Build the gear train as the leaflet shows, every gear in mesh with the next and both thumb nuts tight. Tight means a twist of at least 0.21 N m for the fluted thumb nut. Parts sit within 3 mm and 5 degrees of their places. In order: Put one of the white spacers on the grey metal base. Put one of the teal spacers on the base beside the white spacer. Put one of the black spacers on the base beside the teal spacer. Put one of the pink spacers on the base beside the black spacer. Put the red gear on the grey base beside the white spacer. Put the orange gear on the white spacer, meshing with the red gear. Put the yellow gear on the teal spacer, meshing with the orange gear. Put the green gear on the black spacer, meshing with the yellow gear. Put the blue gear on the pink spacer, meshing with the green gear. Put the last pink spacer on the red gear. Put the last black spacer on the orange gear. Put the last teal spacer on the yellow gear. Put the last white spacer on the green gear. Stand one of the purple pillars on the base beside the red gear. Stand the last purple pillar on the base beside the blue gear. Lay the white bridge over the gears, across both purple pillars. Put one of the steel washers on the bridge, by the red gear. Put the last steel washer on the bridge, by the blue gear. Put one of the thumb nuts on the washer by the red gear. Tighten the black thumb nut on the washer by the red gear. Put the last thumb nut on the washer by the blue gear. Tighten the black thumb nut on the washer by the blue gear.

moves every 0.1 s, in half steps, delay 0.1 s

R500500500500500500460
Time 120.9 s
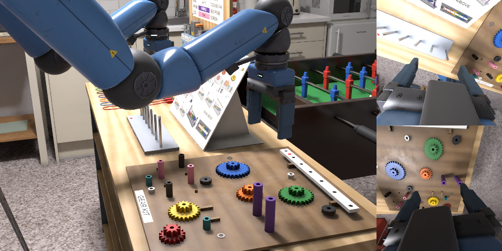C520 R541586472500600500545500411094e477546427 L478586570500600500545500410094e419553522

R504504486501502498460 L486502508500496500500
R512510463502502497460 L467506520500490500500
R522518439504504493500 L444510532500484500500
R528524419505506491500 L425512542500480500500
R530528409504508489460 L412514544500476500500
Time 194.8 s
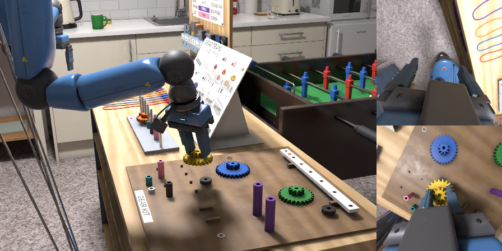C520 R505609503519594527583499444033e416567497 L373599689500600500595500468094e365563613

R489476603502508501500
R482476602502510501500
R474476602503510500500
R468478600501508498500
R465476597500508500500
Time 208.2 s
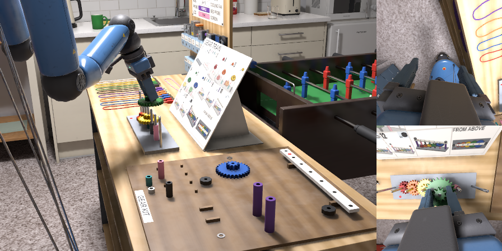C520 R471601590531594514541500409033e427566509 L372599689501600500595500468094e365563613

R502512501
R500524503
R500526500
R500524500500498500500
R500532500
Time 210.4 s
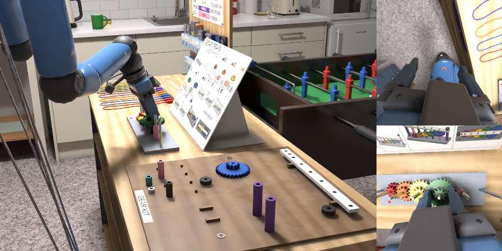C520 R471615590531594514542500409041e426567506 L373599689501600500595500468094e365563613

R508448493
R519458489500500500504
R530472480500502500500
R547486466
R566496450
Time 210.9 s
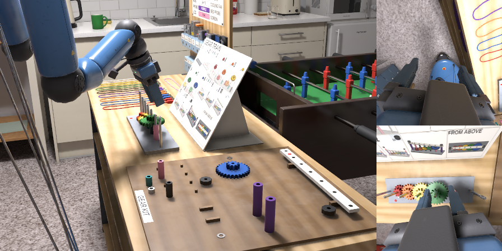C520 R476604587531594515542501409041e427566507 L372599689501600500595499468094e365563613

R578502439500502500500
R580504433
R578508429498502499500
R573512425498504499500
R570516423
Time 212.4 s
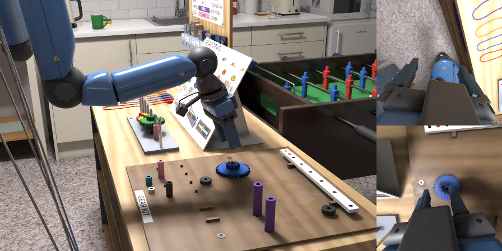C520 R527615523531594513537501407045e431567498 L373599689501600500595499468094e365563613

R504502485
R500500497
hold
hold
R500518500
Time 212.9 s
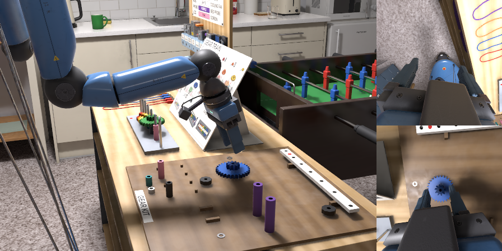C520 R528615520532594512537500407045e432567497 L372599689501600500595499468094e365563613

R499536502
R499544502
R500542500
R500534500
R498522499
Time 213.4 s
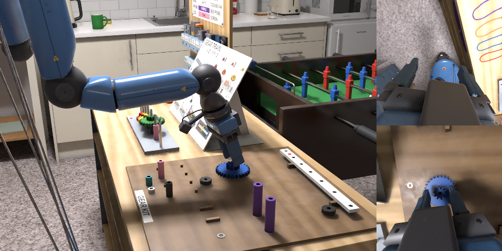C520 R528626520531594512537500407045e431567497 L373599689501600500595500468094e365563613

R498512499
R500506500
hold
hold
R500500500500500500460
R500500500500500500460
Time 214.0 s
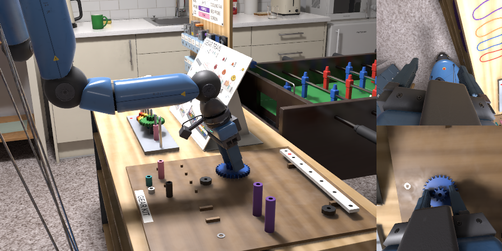C520 R528628520532594512537500407045e431567497 L373599689501600500595500468094e365563613

R500500500500500500460
R498500499500500500460
hold
hold
R500500500
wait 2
R499478502
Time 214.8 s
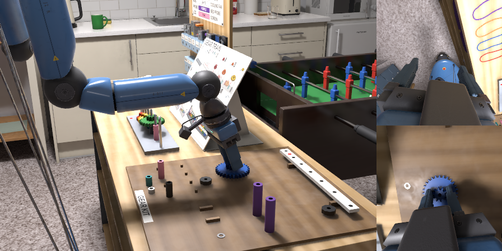C520 R528628520532594512537500407033e431567497 L372599689501600500595499468094e365563613

R496456505
R489450511
R478456521
R464458540
R449458556
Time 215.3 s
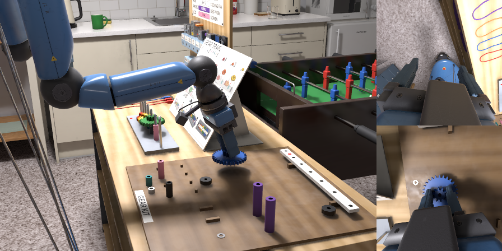C520 R525618523532594512537500407033e429567497 L373599689500600500595500468094e365563613

R439456566
R435456568
R433456570
R433458570
R435458571
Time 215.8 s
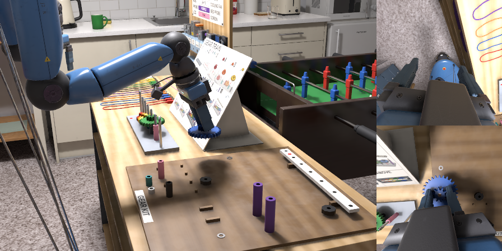C520 R507605542532594512536499407033e421567495 L372599689500600500595500468094e365563613

R435460571
R435470571
R435482571
R432492574
R431498576
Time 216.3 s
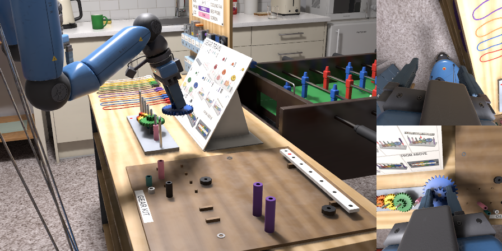C520 R489597561532594512536499407033e423567496 L373599689500600500595500468094e365563613

R439504566
R452510552
R467518535
R480522522
R490516510
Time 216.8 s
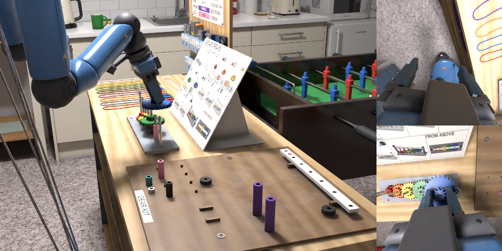C520 R476599575532594512536500407033e424567499 L372599689501600500595500468094e365563613

hold
hold
hold
R502512501
R502526501500498500500
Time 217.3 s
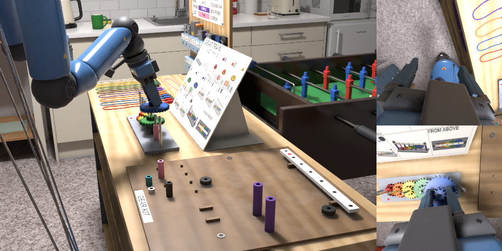C520 R475601576531594512537500407033e424567499 L373599689501600500595500468094e365563613

R501530498
R501528498
R500530500
R500534500
R500530500
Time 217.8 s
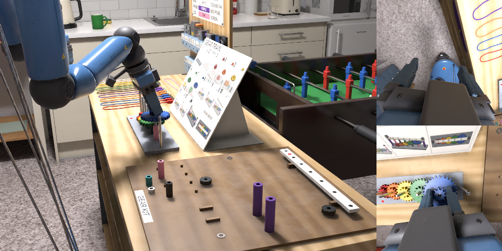C520 R475610576531594513537500407033e423567497 L372599689501600500595499468094e365563613

R500522500
R500512500
hold
hold
R500502500500500500514
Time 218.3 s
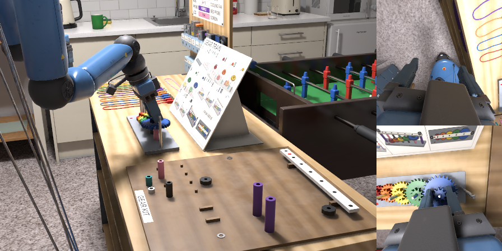C520 R475614576532594513537500407033e423567497 L372599689501600500595499468094e365563613

R500502500500500500508
hold
hold
R501486498
R500464497
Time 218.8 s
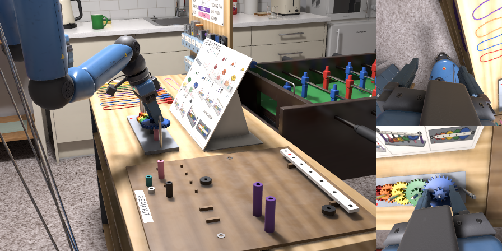C520 R475614576531594513537500407041e423567497 L373599689501600500595500468094e365563613

R499450494
R501450488500502500500
R503458477500506500486
R505468464500508500500
R507478445500510500500
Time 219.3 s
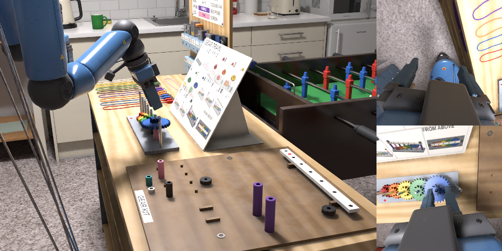C520 R475602572532594512535500406027e423567496 L372599689501600500595499468094e365563613

R509488426498514499500
R510498412498516499500
R510504402500518500500
R510510399500518500500
R510520402498518499500
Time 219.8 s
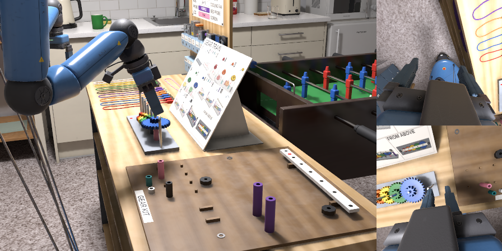C520 R478601547533594507520500402027e412566481 L373599689501600500595499468094e365563613

R511528405498518499500
R511530405500518500500
R511530405500518500500
R511528405498518499500
R508524418498516499500
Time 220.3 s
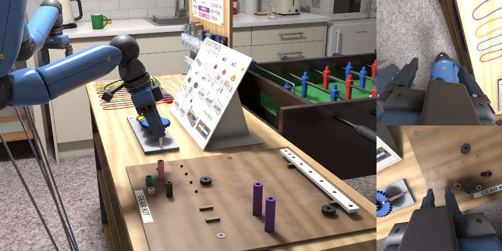C520 R481609521534594501503500400027e394561478 L372599689501600500595499468094e365563613

R507520439498512499500
R504512465498506499500
R503504487
R502500497
R501500498500502500500
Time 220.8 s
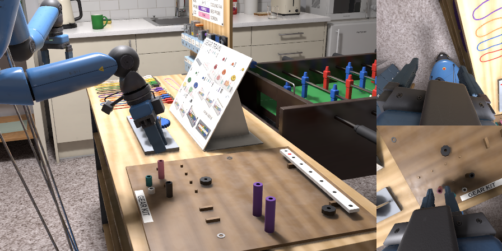C520 R482612512534594499497500400027e389559481 L372599689501600500595499468094e365563613

R500500500
R500500500500500500500
R500510500
R499526502
R500538503
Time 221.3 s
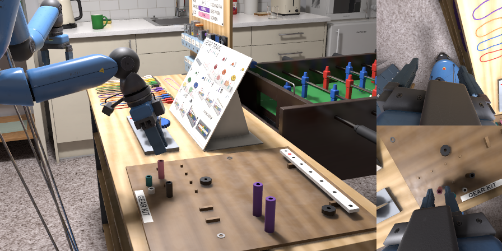C520 R482614512534594499497500400027e389560481 L372599689501600500595499468094e365563613

R500544503
R499540502
R499528502
R500518500
R500510500
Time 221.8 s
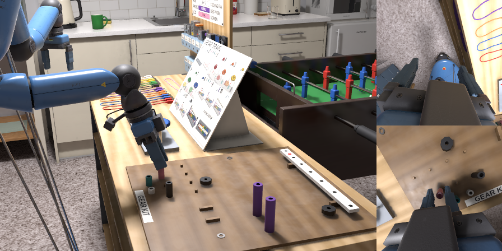C520 R482624512534594499497500400027e389560481 L373599689501600500595500468094e365563613

hold
R500500500
R498500499500500500473
hold
hold
hold
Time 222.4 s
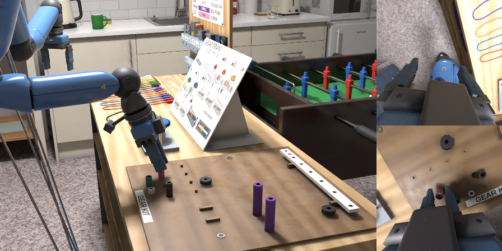C520 R482624512534594499497500400027e389560481 L373599689501600500595500468094e365563613

hold
hold
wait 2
R502476501
R499454504
R494450511
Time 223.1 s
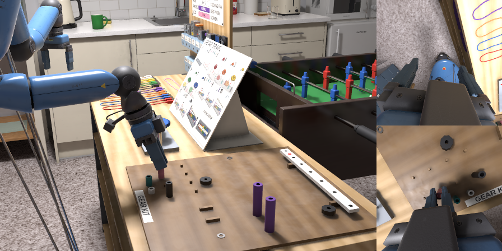C520 R482621512534594499497500400014e389560480 L373599689501600500595500468094e365563613

R492456519500498500500
R489460540
R483462561500496500500
R478464577500494500500
R474464589500494500500
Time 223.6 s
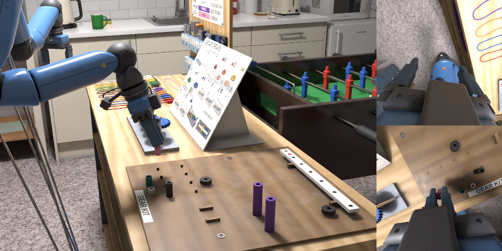C520 R479610521535594499499500400014e394560475 L372599689501600500595499468094e365563613

R475462594502494501500
R475462594500494503500
R476462596500494503500
R478466597502494501500
R478476597500494500500
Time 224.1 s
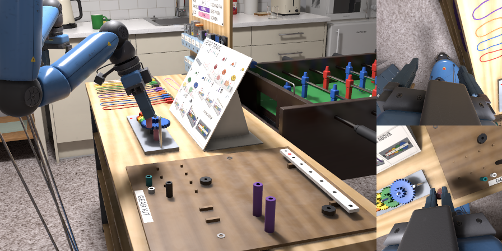C520 R472600546534594501504500400014e413565479 L373599689500600500595500468094e365563613

R480486598500494500500
R480492601502494501500
R482498602502492501500
R483500603502492501500
R483500603502494501500
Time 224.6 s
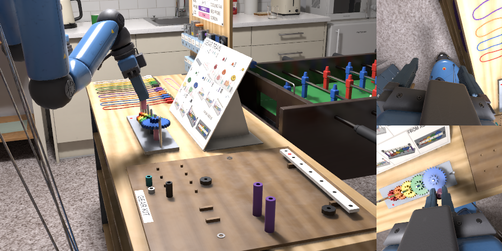C520 R467596574535594503510500401014e424567500 L373599689500600500595500468094e365563613

R484500602502494501500
R486500603500492500500
R488498604500492500500
R489498603502494501500
R491500599502494501500
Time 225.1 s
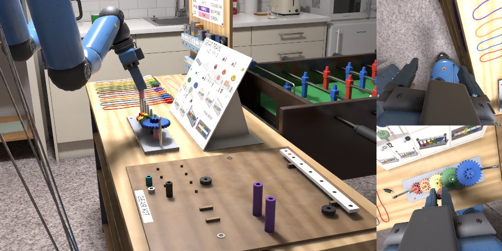C520 R463596602534594505516499401014e428563524 L372599689500600500595500468094e365563613

R492502592502494501500
R495506572502494501500
R496510548
R500508523
R501502506
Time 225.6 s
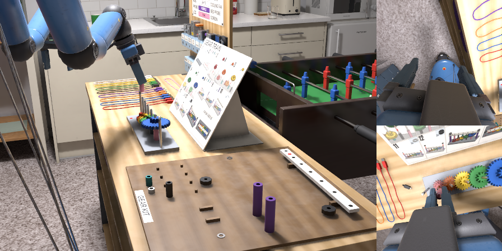C520 R460598624533594506521499402014e429554542 L372599689501600500595500468094e365563613

hold
hold
hold
hold
R500512500
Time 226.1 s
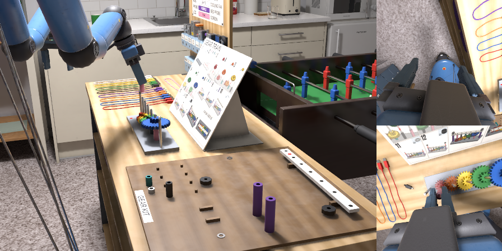C520 R461598625533594507521500402014e430554543 L372599689501600500595500468094e365563613

R500524500
R501526498
R500524500
R500532500
R500542500
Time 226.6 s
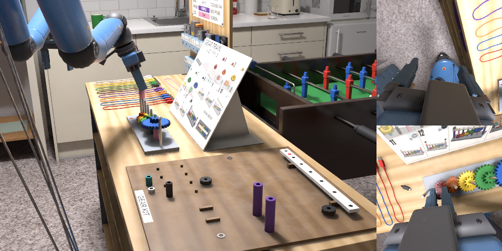C520 R461605625533594507521500402014e430554542 L373599689501600500595500468094e365563613

R501550498
R500550500
R500538500
R500524500
R500512500
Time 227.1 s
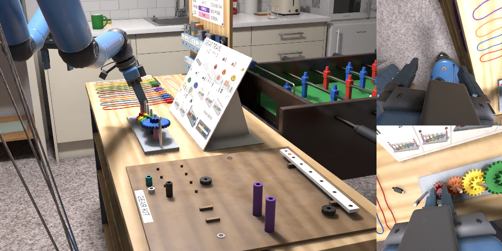C520 R461617625533594507521500402014e430554542 L372599689501600500595500468094e365563613

hold
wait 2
R500502500500500500514
R501502498500500500511
hold
hold
